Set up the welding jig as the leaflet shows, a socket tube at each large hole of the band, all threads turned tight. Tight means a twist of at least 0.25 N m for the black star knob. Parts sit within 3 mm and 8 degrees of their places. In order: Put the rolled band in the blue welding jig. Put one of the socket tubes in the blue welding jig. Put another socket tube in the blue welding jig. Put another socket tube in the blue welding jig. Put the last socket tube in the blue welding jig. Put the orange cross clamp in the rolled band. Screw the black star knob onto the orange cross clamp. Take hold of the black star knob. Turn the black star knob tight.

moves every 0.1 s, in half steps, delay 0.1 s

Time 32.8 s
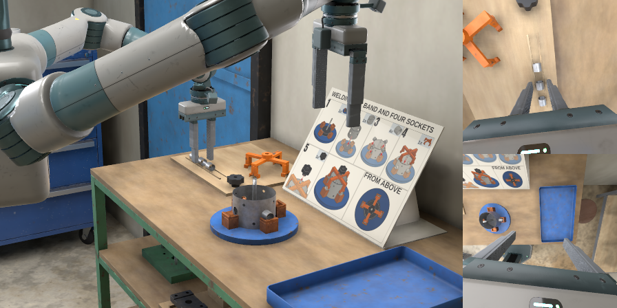C519 R553599603500600500536500407128e502546536 L481681774500600500414500448038e400588783

hold
hold
L497498499500500500463
hold
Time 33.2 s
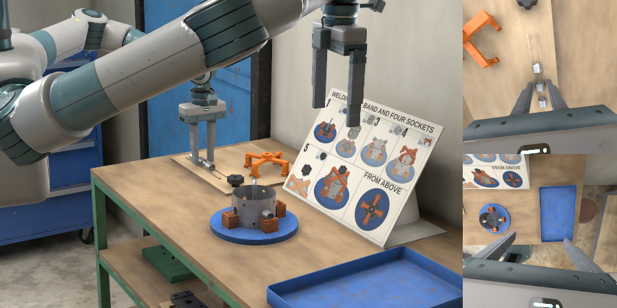C519 R553599603500600500536500407128e502546536 L481682774500600500414500448038e400588783

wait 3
L499498498
hold
hold
L498478496500506500500
L499456494500512500500e501476497
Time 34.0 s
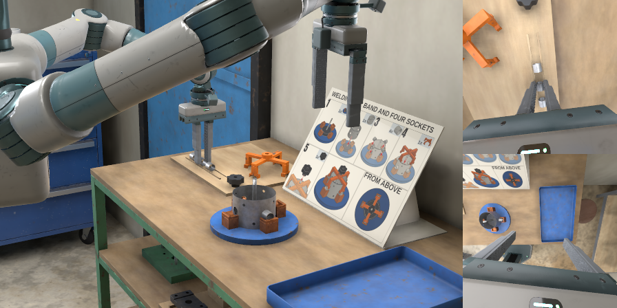C519 R553599603500600500536500407128e502546536 L481682774500600500414500448021e400588783

L501430481500526500500
L505418461500538500500
L509422427500546500500
L514436398501550502500
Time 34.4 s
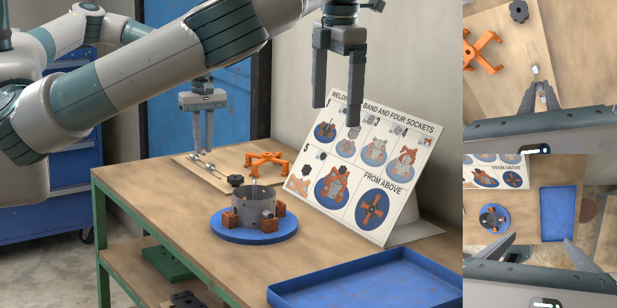C519 R553599603500600500536500407128e502546536 L481672770500600500407500462021e399584783

L520456374501550502500
L521470363501550502500e567476472
L521478356498550501500e575480467
L520482354498552501500e580482463
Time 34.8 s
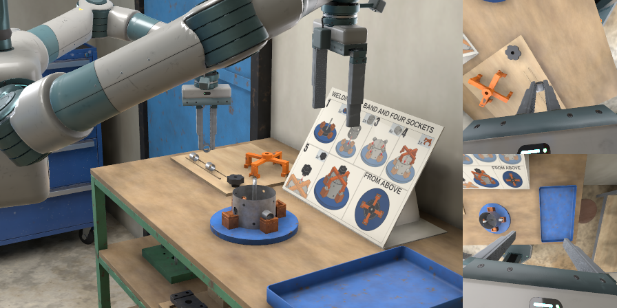C519 R553599603500600500536500407128e502546536 L485665751500600501401500490021e406579780

L520484354497552499500e583484456
L522484353499552498500e588484449
L523484355499550498500e590484444
L523484355498550501500e594486437
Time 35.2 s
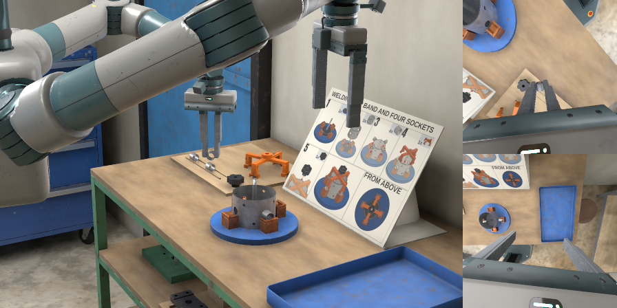C519 R553599603500600500536500407128e502546536 L489662727500600501402500519021e419576774

L520484354498550501500
L520484354498550501500
L521484356499550498500
L521484356499552498500e591494414
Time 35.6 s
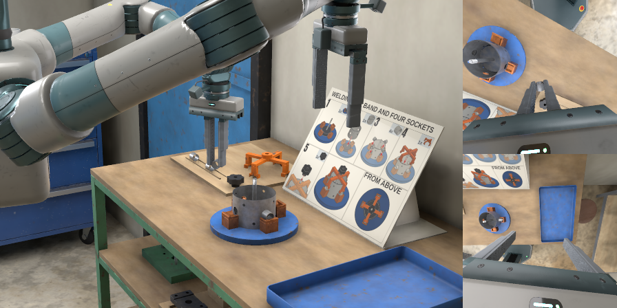C519 R553599603500600500536500407128e502546536 L494660703500600501411499546021e434573764

L521484356499552498500e589492406
L521484356498550501500e586492401
L520488361498550501500
L519492373498548501500
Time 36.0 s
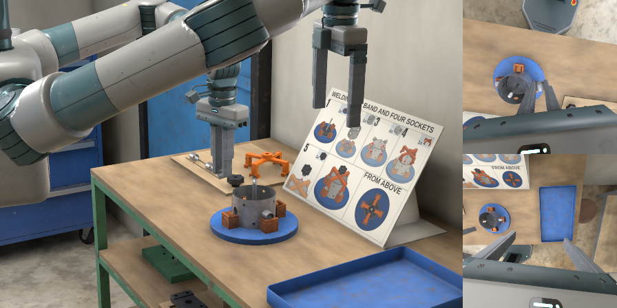C519 R553599603500600500536500407128e502546536 L498658679500600501429499570021e449571749

L515508400499542498500
L511524431499532498500
L508546464499520498500
L507560487
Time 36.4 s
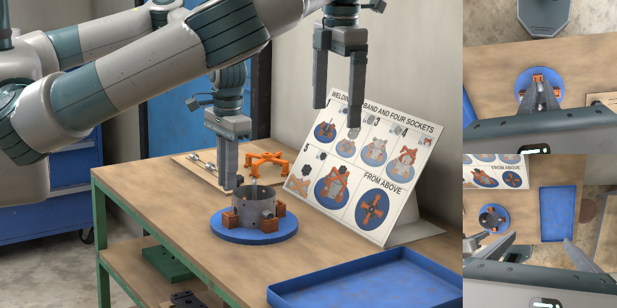C519 R554599602500600500536500407128e502546536 L501659663500600501446499584021e459573735

L504564500
L504558503
L501538502
hold
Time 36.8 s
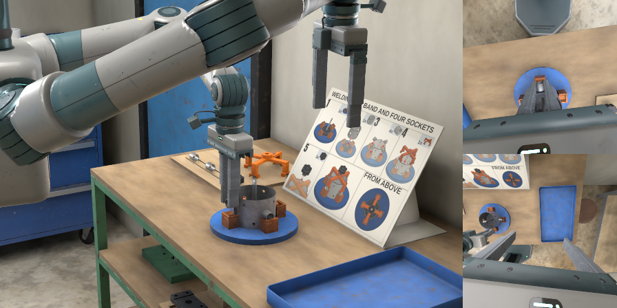C519 R554599603500600500536500407128e502546536 L502670662500600500449500586021e462579734

L498506501
hold
hold
hold
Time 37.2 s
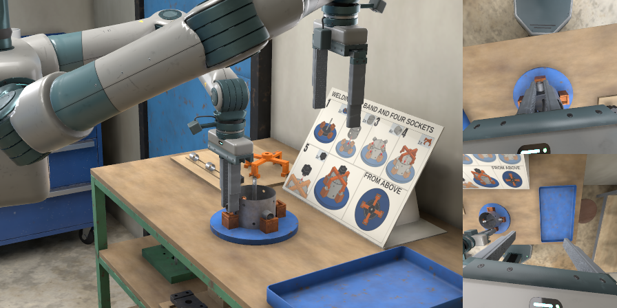C519 R553599603500600500536500407128e502546535 L503671662500600500449500586021e462581733

hold
L496496502
L496498505
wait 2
L496498502
hold
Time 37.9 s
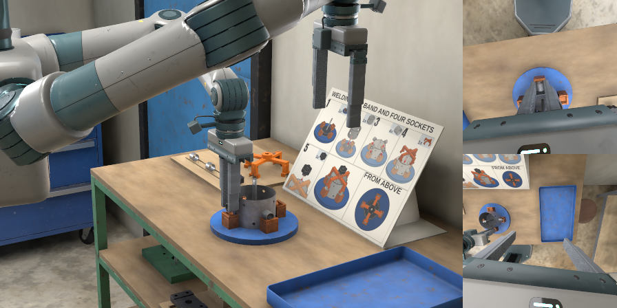C519 R553599603500600500536500407128e502546536 L502671663500600500448500586021e462581734

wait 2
L498500501
L498504501e500500500
L498510501
L498512501
L498512501
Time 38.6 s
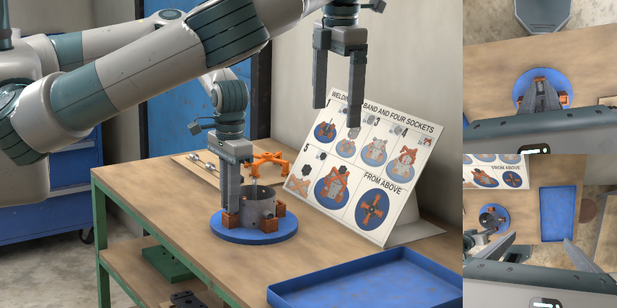C519 R553599603500600500536500407128e502546536 L502672663500600500448500586021e462581734

L496510502
L496506502
hold
hold
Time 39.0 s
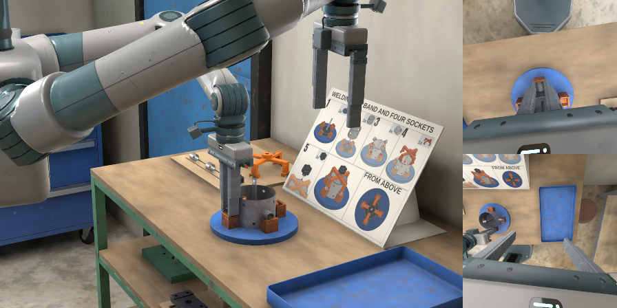C519 R553599603500600500536500407128e502546536 L502674663500600500449500586021e462582734

hold
hold
L498498501500500500511
hold
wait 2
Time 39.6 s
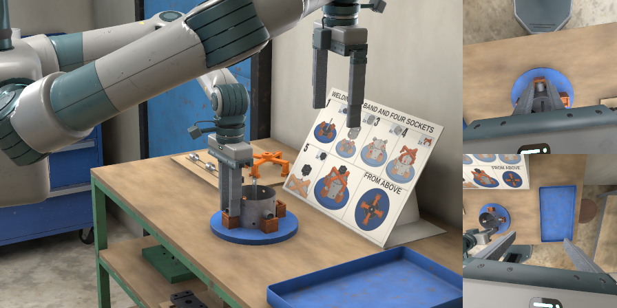C519 R553599603500600500536500407128e502546536 L502674663500600500448500586032e462582734

L496490500
L495470498
L493446499
L491424500
L486422512500496500506
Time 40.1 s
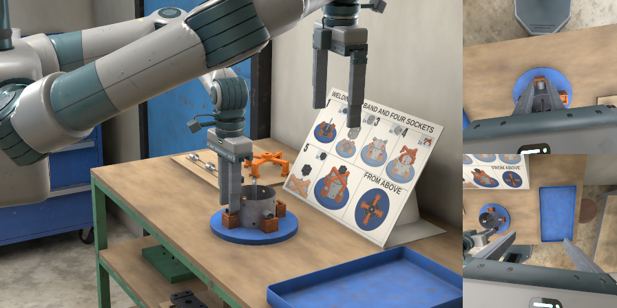C519 R554599603500600500536500407128e502546536 L502669663500600500448500586032e462580734

L484434533500486500500
L479456563500472500500e460468553
L474480597500462500500
L470496624500456500500
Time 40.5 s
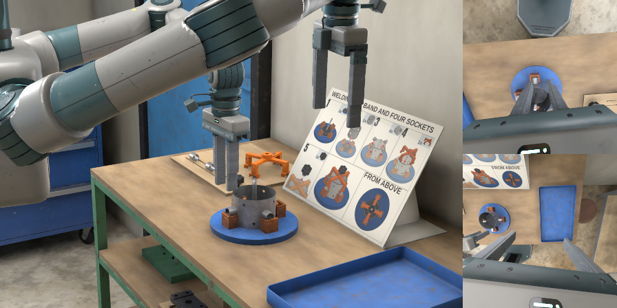C519 R553599602500600500536500407128e502546536 L500660667500600501443500582038e458573738

L469506638498454501500
L469508643500454500500
L467510644500454500500e412508591
L467512644501454502500e412508582
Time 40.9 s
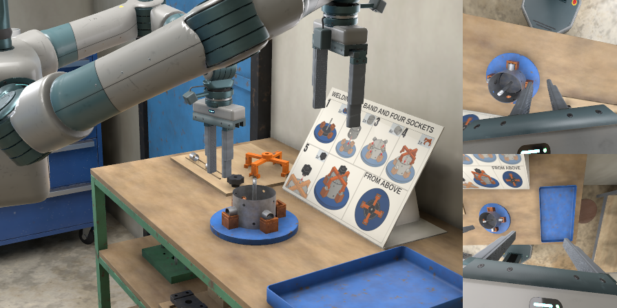C519 R553599603500600500536500407128e502546536 L495660691500600500422500563038e445573754

L467510644501454502500e409508577
L465512645501452502500e407516573
L467510644500452500500e406516567
L465512645502452499500
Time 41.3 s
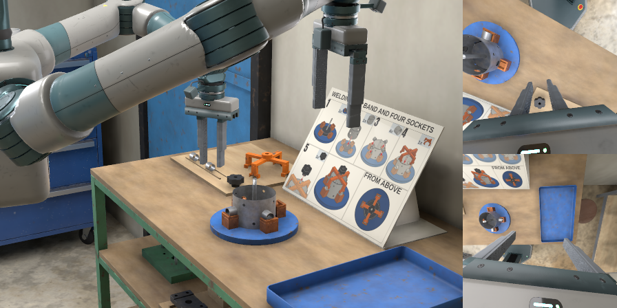C519 R553599603500600500536500407128e502546535 L489662714500600500408500540038e429574767

L467512644502454499500
L467512644503454501500
L469510643501454502500e419518540
L469510643500454500500e423514534
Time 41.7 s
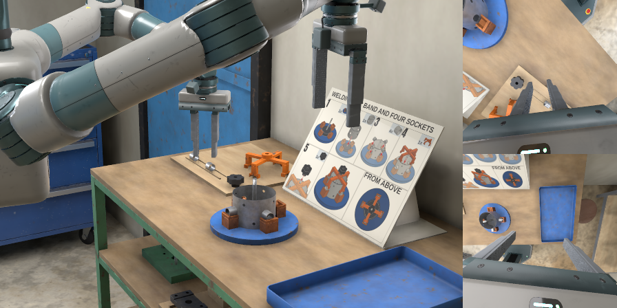C519 R553599603500600500536500407128e502546536 L484664738500600500401500514038e413578777

L469510643502454499500
L467512644502454499500
L467512644502454499500
L469518638502452499500
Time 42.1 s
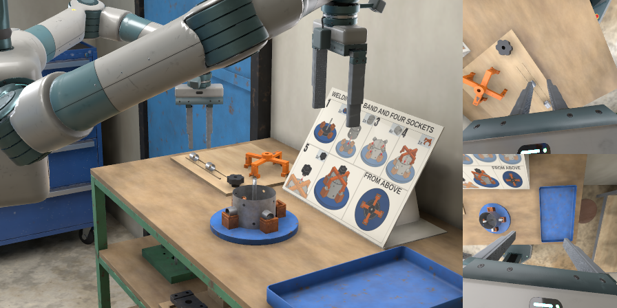C519 R553599603500600500536500407128e502546536 L479666759500600500400500491038e399580783

L470528628503452501500
L476538605503454501500e483520507
L483546572501454502500e495518503
L489540540502460499500e503514501
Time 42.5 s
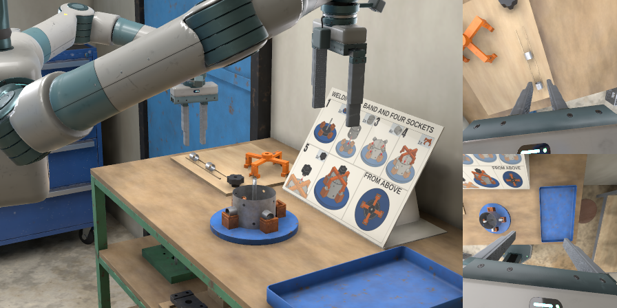C519 R553599603500600500536500407128e502546536 L474672782499600500408499462038e391584785

L495526516502474499500
hold
hold
hold
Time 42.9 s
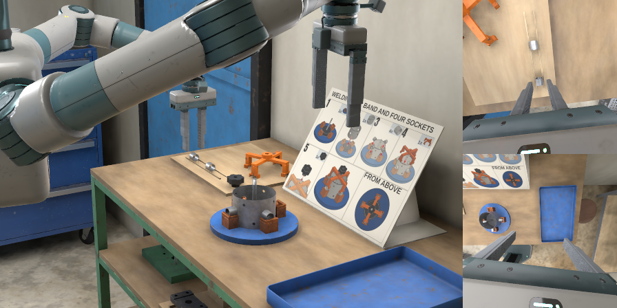C519 R553599603500600500536500407128e502546536 L473676786500600500414500448038e391586785

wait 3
L500498496
hold
hold
L498498496
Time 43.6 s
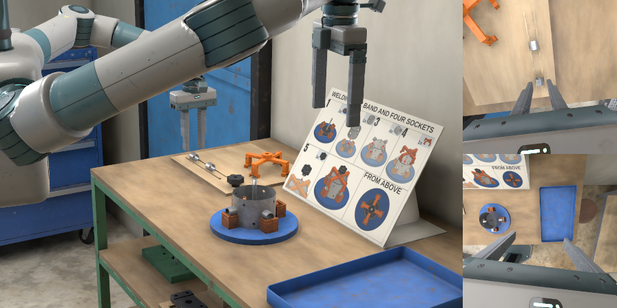C519 R553599603500600500536500407128e502546536 L474676785500600500414500449038e391586785

hold
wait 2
L497508499
L498520501
L497528504
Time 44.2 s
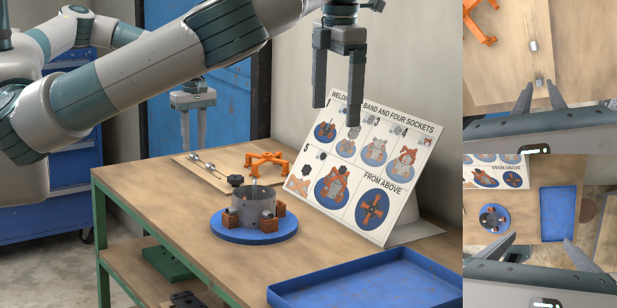C519 R553599603500600500536500407128e502546536 L474676785500600500414500449038e391586785

L497530504
L498522501
L497514499
hold
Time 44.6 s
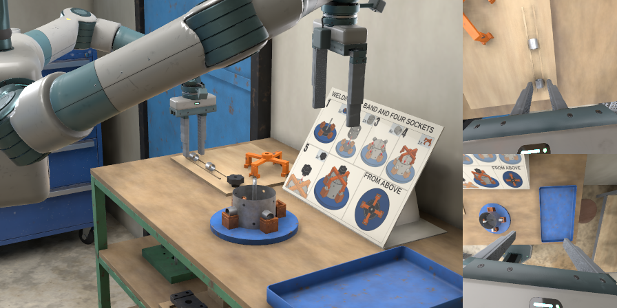C519 R553599603500600500536500407128e502546536 L473682786500600500414500449038e392588785

hold
hold
L499498498500500500463
hold
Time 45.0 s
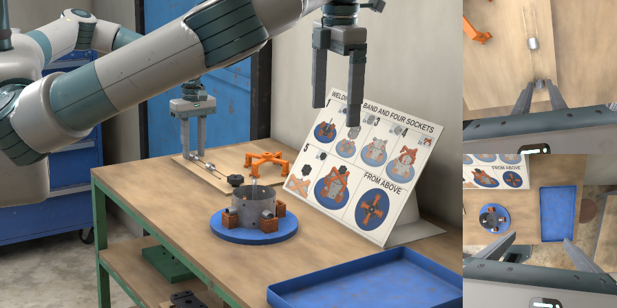C519 R553599603500600500536500407128e502546536 L473682786500600500414500449038e392589785

hold
hold
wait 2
L499476498
L499454494
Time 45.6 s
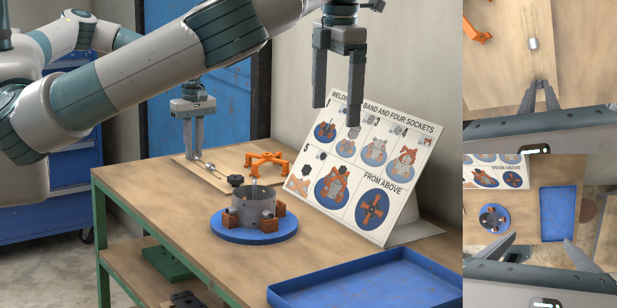C519 R553599603500600500536500407128e502546536 L473682786500600500414500449021e392589785

L505432479
L512424458
L522430425e528464490
L531442396e548464484
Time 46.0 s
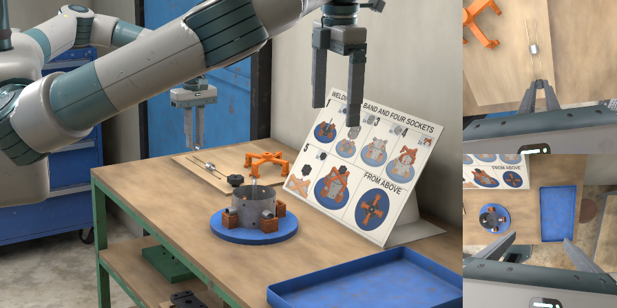C519 R553599603500600500536500407128e502546536 L474674783500600500414500448021e391586785

L538458374e561466479
L544470364
L544476360
L544482360
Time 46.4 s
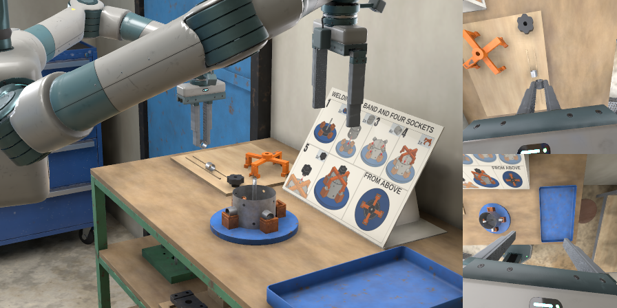C519 R553599603500600500536500407128e502546536 L482666763500600501414500449021e399580783

L541484359
L544482360e595478453
L544482360
L544480360
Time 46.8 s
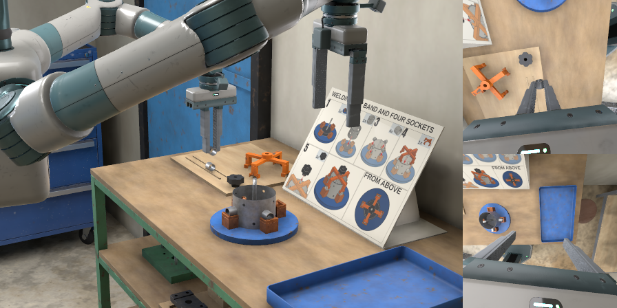C519 R553599603500600500536500407128e502546536 L489663740499600501414500448021e413577777

L544482360
L542482361e597484431
L542482361e596484425
L542482361e595484419
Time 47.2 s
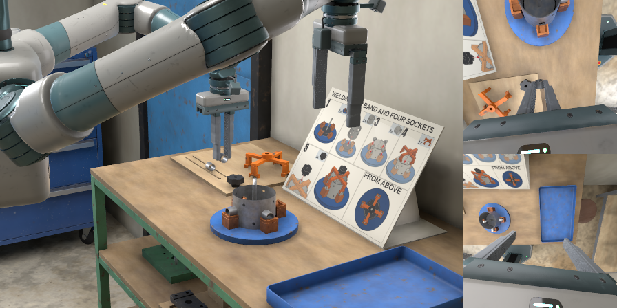C519 R553599603500600500536500407128e502546536 L497660717499600501414500449021e429573767

L543484362e592488413
L540488369e585492413
L533502390
L524518417
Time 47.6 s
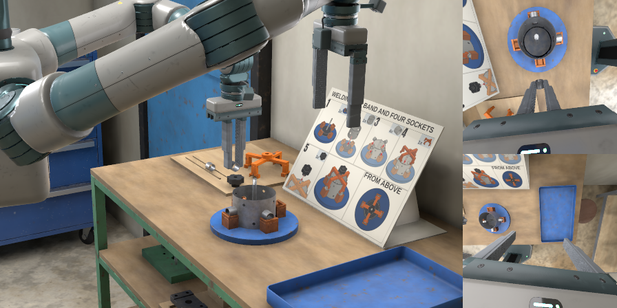C519 R553599603500600500536500407128e502546536 L505658695499600501414500448021e444570754

L516540449
L508556473
L504562487
L501558493
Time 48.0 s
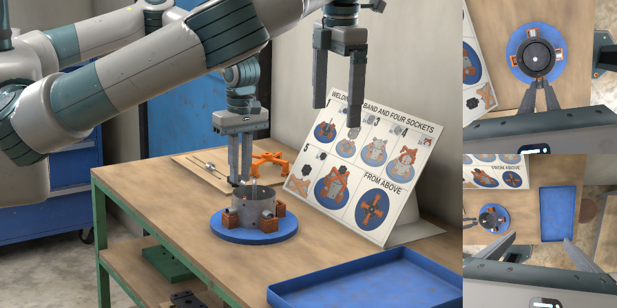C519 R553599603500600500536500407128e502546536 L508665686499600500414500449021e452573746

L500538496
hold
hold
hold
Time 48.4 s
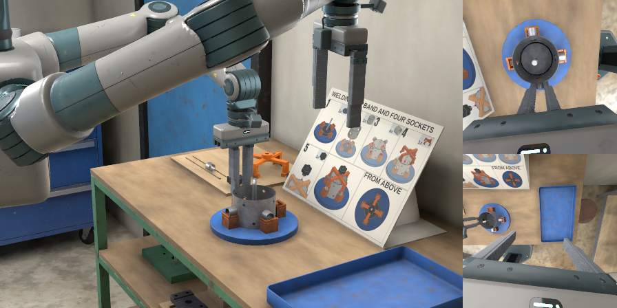C519 R554599603500600500536500407128e502546536 L508671685500600500414500448021e454578745

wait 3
L496500502
L496500505
hold
hold
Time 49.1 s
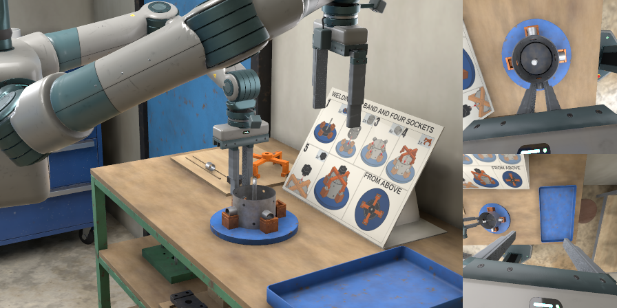C519 R553599603500600500536500407128e502546536 L508671685500600500414500449021e454578745

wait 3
L499500498
L499504498
L499508498
L498512501
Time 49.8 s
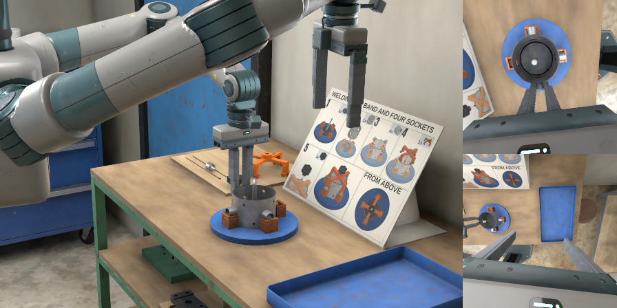C519 R553599603500600500536500407128e502546536 L508672685500600500414500449021e454578745

L498512501
L498510501
L498506501
hold
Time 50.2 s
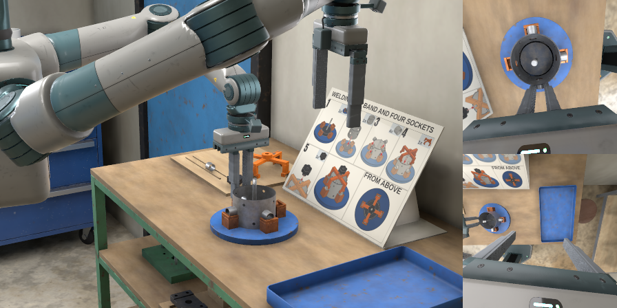C519 R553599603500600500536500407128e502546536 L508674685499600500414500449021e454580745

hold
hold
L496498502500500500511
hold
hold
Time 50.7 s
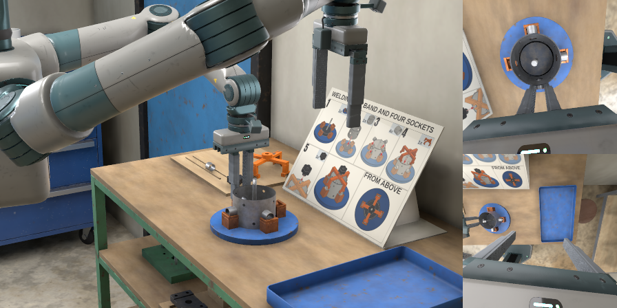C519 R553599603500600500536500407128e502546536 L508674685500600500414500449032e454580745

hold
L498490501
L496474502
L496452505
L493432508e486460507
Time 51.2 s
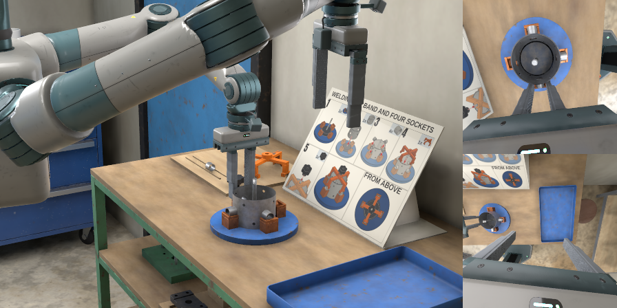C519 R554599603500600500536500407128e502546536 L508672685499600500414500449032e454579745

L490426519500500500506e480456513
L486436534
L481456558
L475478585
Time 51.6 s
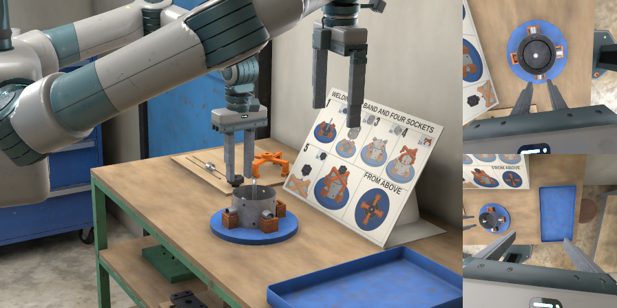C519 R553599603500600500536500407128e502546535 L507662689500600500414500449038e451572747

L469496609
L466508624
L463514628e425516573
L462516630e423518569
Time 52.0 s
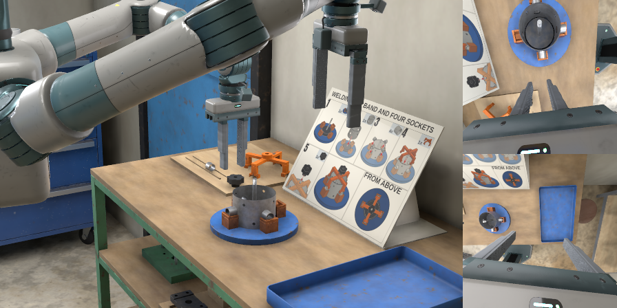C519 R553599603500600500536500407128e502546536 L502661706500600500414500449038e441572758

L462516630e424514562
L462514630
L462516630
L464514630
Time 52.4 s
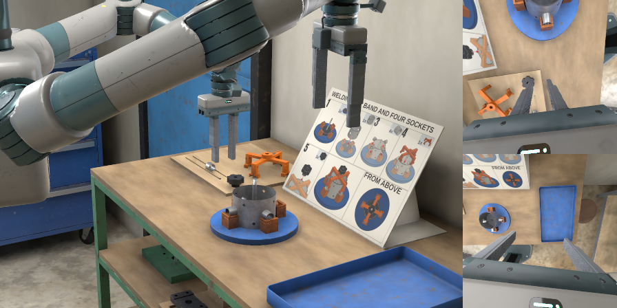C519 R553599603500600500536500407128e502546535 L496664727500600500414500449038e427575769

L464516630
L464518630
L466526624e440520532
L468536612
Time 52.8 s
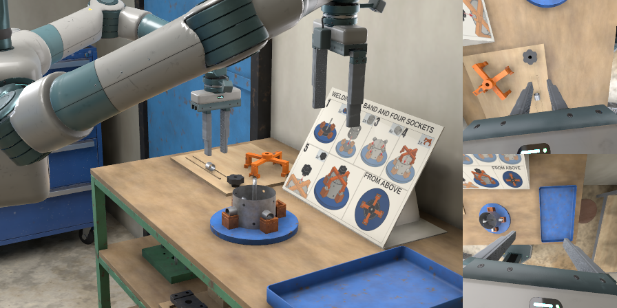C519 R553599603500600500536500407128e502546536 L490667749499600500414499449038e414579777

L475542590
L481546559
L490538532
L494524514
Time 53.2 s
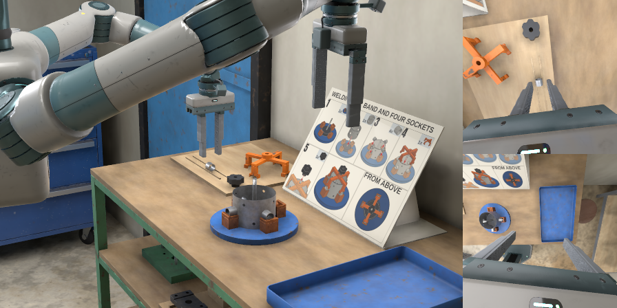C519 R553599603500600500536500407128e502546536 L486674763499600500414499449038e407583781

hold
hold
hold
hold
hold
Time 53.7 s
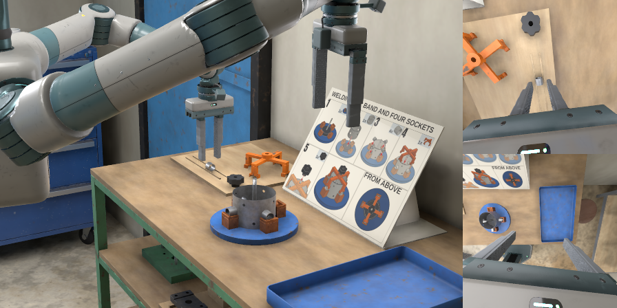C519 R553599603500600500536500407128e502546536 L486676764499600500414500449038e406584781

L500498496
hold
L500498496
hold
hold
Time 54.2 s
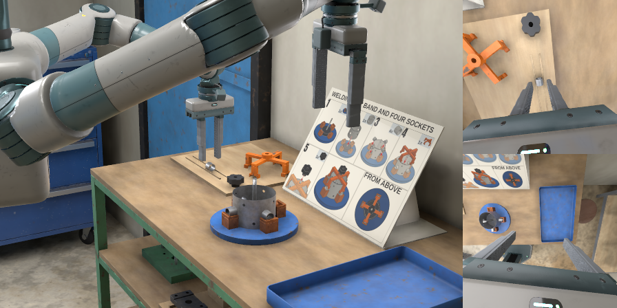C519 R553599603500600500536500407128e502546536 L486676764499600500414500449038e406584781

hold
L499510498
L500522496
L502530495
L502530495
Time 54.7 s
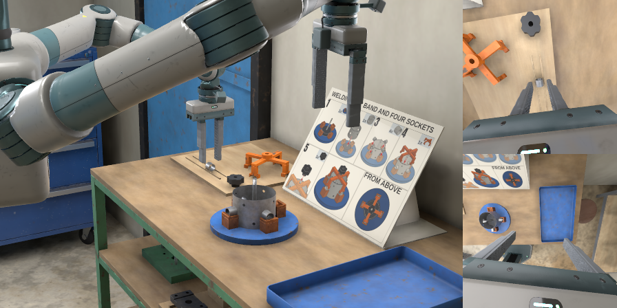C519 R553599603500600500536500407128e502546536 L487678764499600500414500449038e407585781

L501522497
L499512498
hold
hold
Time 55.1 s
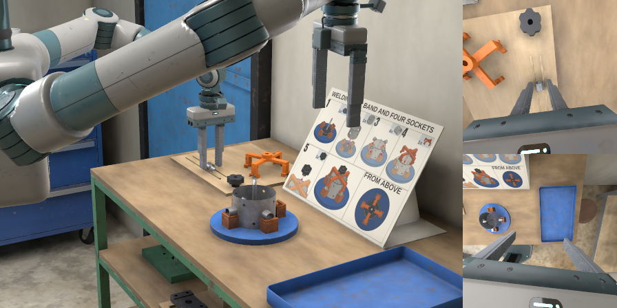C519 R553599603500600500536500407128e502546536 L487682763499600500414499449038e408587781

L499500498500500500463
hold
hold
L497498499
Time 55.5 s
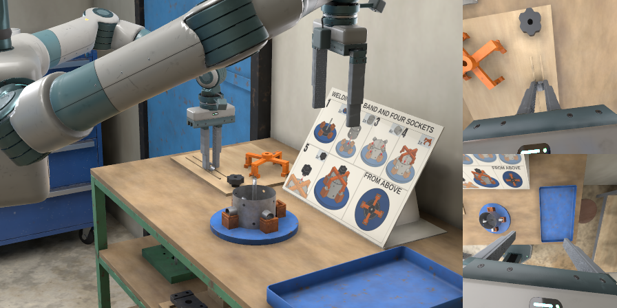C519 R553599603500600500536500407128e502546536 L487682763499600500414499449021e408587780

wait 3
L499478498500496500500
L500456496500488500500
L509432482501476497500
L516424462500464500500e520460487
L529430440500456500500
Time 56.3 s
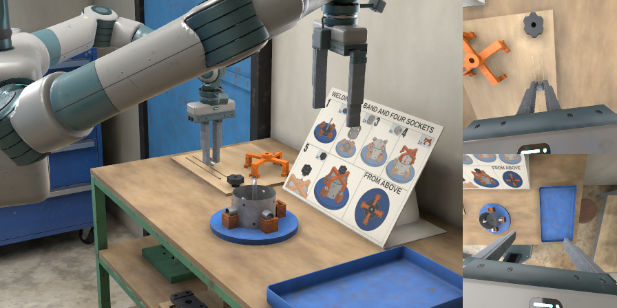C519 R553599603500600500536500407128e502546536 L487679763499600500416500445021e408585781

L540442421501450502500
L547460405500450500500
L551472399500450500500
L553480398500450500500e580480451
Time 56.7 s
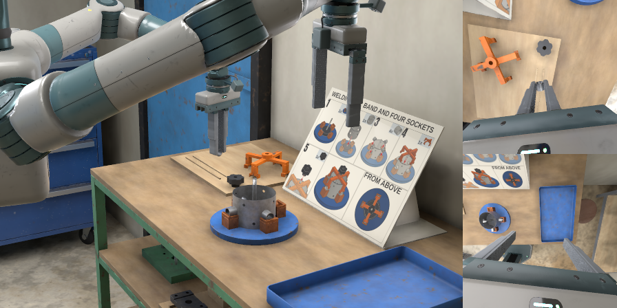C519 R553599603500600500536500407128e502546536 L493667751499600500435500424021e415579777

L552482396500450500500e582480446
L552482396499450498500e582480441
L552484396499450498500
L552484396499450498500
